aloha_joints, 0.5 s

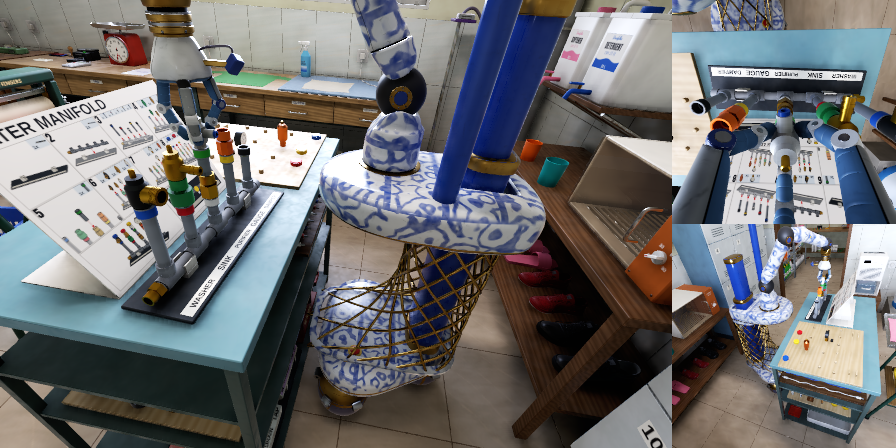R joints 1 24 49 97 -20 70 -6, 412 261 1037, -2 -3 -100, 51 86 -4, 24, tips 0 -19 145, 18 11 146, -17 11 145. Torso joints 523. Base. Camera 99 754 1235, 9 -81 -58, -99 -16 6
[0.011, 0.426, 0.851, 1.694, -0.342, 1.216, -0.107, 0.17, 0.000, -0.019, 0.145, 0.018, 0.011, 0.146, -0.017, 0.011, 0.145, 0.523, 0.000, 0.000, 0.000]

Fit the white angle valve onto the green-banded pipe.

[0.020, 0.410, 0.850, 1.731, -0.345, 1.168, -0.100, 0.06, 0.000, 0.009, 0.128, -0.017, -0.008, 0.119, 0.016, -0.008, 0.119, 0.523, 0.000, 0.000, 0.000]
